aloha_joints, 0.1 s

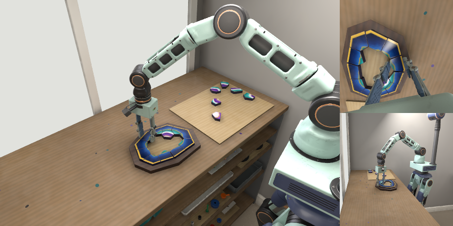R joints -3 56 19 78 -21 50 -70, 603 149 42, 0 -1 -100, 99 14 0, 45. Torso joints 433. Base. Camera 41 708 754, 49 -63 -61, -79 -61 -1
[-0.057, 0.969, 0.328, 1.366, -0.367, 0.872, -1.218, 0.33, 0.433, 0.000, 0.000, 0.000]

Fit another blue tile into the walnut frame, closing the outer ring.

[-0.057, 0.969, 0.328, 1.366, -0.367, 0.872, -1.217, 0.44, 0.433, 0.000, 0.000, 0.000]
